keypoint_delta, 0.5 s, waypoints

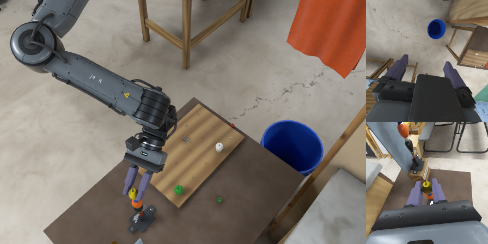R -124 816 319, -32 57 -76, -92 0 39, 27. L 631 448 936, 0 100 0, -68 0 -74, 94. Base. Camera 1040, 0 84 55, 100 0 0

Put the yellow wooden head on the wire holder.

R525513483436501524460501542 L500500500 B500500500
